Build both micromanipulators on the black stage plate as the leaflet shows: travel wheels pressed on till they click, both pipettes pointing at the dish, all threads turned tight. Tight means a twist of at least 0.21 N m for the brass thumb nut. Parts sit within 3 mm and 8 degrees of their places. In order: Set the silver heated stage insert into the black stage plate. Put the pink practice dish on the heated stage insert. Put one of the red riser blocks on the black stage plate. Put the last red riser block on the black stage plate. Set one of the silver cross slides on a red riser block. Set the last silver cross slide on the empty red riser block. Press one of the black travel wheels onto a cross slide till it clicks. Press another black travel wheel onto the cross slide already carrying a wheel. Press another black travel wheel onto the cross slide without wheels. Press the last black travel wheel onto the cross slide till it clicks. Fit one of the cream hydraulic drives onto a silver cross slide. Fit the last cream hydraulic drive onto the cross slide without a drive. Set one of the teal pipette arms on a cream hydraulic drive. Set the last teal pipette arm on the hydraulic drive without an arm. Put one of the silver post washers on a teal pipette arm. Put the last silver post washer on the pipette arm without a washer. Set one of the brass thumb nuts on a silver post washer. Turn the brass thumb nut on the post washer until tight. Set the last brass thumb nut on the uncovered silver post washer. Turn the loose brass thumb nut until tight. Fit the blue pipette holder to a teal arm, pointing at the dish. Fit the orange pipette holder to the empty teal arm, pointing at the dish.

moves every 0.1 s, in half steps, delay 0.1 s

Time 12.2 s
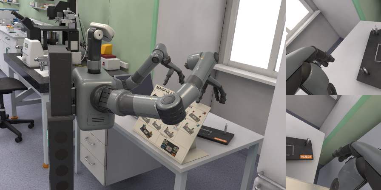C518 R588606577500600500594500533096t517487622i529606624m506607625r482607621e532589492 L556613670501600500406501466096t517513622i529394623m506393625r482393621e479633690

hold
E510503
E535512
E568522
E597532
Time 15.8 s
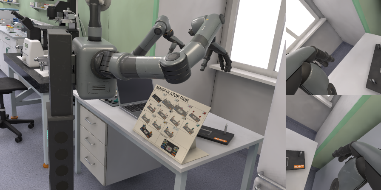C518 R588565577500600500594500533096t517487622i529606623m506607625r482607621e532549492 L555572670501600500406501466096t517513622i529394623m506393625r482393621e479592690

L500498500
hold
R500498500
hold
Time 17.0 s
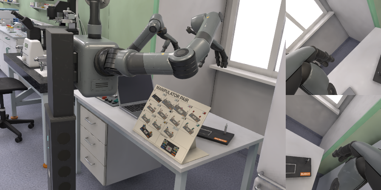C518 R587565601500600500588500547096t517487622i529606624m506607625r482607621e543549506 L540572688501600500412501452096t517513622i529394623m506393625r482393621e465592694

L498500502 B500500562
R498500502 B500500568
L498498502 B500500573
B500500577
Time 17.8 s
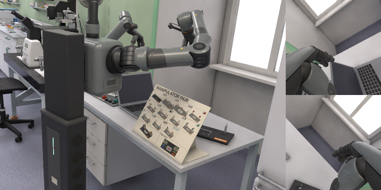C518 R562565665500600500559500581096t517487622i529606623m506607625r482607621e565549559 L482572723501600500442501419096t517513622i529394623m506393625r482393621e412592696

L498498499 B500500582
B500500579
B500500576
B500500572
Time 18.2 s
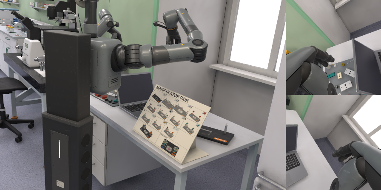C518 R539565692500600500538500592096t517487622i529606623m506607625r482607621e566549590 L447572730501600500463501407096t517513622i529394623m506393625r482393621e386592687

B500500566
B500500560
B500500553
B500500546
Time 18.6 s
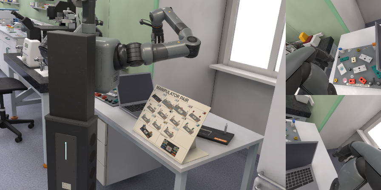C518 R520565707500600500523500597096t517487622i529606624m506607625r482607621e562549614 L423572730501600501478501403096t517513622i529394623m506393625r482393621e367592676

R503500497 L504500499 B500500537
B500500529
B500500520
B500500511
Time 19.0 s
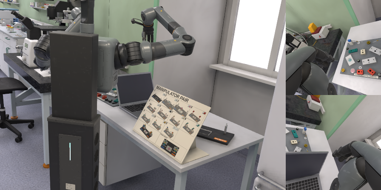C518 R508565714500600500514500599096t517487622i529606623m506607625r482607621e558549625 L410572728501600501487501401096t517513622i529394623m506393625r482393621e358592669

R504500499 L503498501 B503500504
B513500504
B528500509
R500504510 L501506509 B542501515
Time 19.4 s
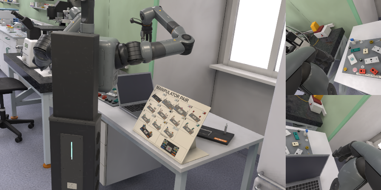C518 R507564719500600501512499599096t517487622i529606624m506607625r482607621e558549633 L408571731500600502489502401096t517513622i529394623m506393625r482393621e358592673

B550501518
B551501518
B546501515
B537501513
